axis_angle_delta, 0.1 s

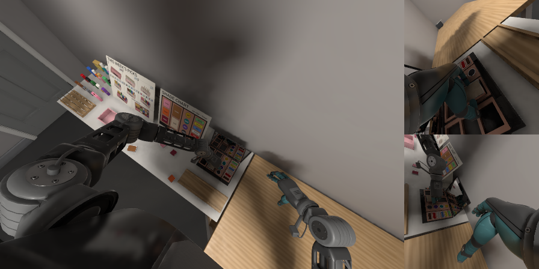R 379 -233 264, 0 1 -100, 70 71 1, 96, tips 15 -12 123, 21 106 124, 4 106 125, -13 107 122. L 358 56 11, 5 8 -100, -3 100 8, 23, tips 16 -20 107, 17 -72 108, 7 -44 63, -10 -42 56. Base. Head 35 69. Camera 206 32 897, 30 21 -93, 57 -82 0

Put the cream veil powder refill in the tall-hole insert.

right position: 0.0 0.0 0.0; thumb: 0.0 0.0 0.0; index: 0.0 0.0 0.0; ring: 0.0 0.0 0.0
left position: 0.0 -0.2 -0.2; rotation: -0.97 0.25 -0.05 0.4; gripper: 0.7; thumb: 0.0 -0.5 -0.2; index: 0.1 0.7 -0.2; middle: 0.0 0.0 0.0; ring: 0.0 0.0 0.0
base: 0.0 0.0 0.0
